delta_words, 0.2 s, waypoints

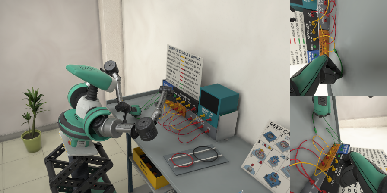R 191 753 1512, 65 69 33, -47 1 88, 13, tips 14 27 125, 15 66 125, 7 44 74, -10 40 66, -21 39 60. L -69 935 1621, -8 72 69, -99 1 -11, 0, tips 7 -48 122, 18 -42 123, 6 -45 63, -10 -43 56, -22 -42 51. Base. Camera 948, 0 43 90, 100 0 0

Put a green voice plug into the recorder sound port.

R right 1 open 1t500500500i499501500m500500499r500500500l500500500 L left 14 near 6 tipaway 0t508497500i500502499m500501500r500500500l500500500 B500500500
